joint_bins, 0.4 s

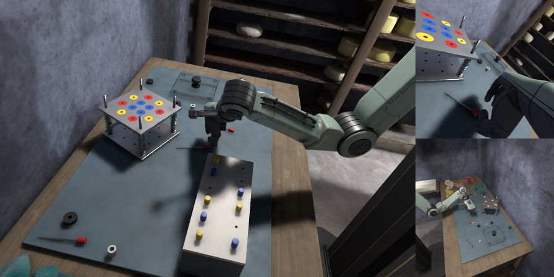R joints -16 15 98 -39 -107 74, 585 14 932, 0 0 -100, 29 -96 0, 10, tips 22 35 129, 23 77 131, 8 52 89, -14 48 80. Torso joints 732. Base. Camera 547 664 1493, 5 -75 -66, -98 -17 12

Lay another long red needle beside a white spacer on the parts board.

156 109 178 146 147 49 24 128 128 128 128 128 128 128 128 128 128 128 128 128 128 128 128
